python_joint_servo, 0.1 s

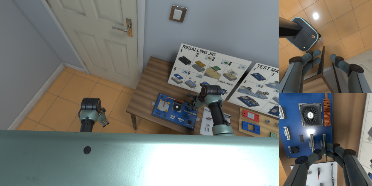R joints -1 15 83 14 -78 18, 423 -346 66, 7 -2 -100, 94 -34 7, 0, tips 0 -7 145, 12 9 146, -12 9 146. L joints -18 -3 104 -4 -88 -140, 307 231 82, -3 3 -100, 77 64 -1, 24, tips 0 21 145, 12 -20 147, -12 -20 146. Torso joints 932. Base. Camera 114 1 872, 43 1 -90, 3 -100 0
right.servo_j([-0.012, 0.267, 1.445, 0.250, -1.363, 0.322])
right.gripper.move(0.000)
right.move_thumb(0.000, -0.007, 0.145)
right.move_index(0.012, 0.009, 0.146)
right.move_middle(-0.012, 0.009, 0.146)
left.servo_j([-0.312, -0.046, 1.817, -0.070, -1.537, -2.452])
left.gripper.move(0.024)
left.move_thumb(0.000, 0.021, 0.145)
left.move_index(0.012, -0.020, 0.147)
left.move_middle(-0.012, -0.020, 0.146)
torso.move(0.932)
base.move(0.000, 0.000, 0.000)

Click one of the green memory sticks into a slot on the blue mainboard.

right.servo_j([-0.012, 0.262, 1.422, 0.243, -1.338, 0.318])
right.move_thumb(0.000, 0.008, 0.137)
right.move_index(0.012, -0.004, 0.140)
right.move_middle(-0.012, -0.003, 0.141)
left.move_middle(-0.012, -0.020, 0.147)
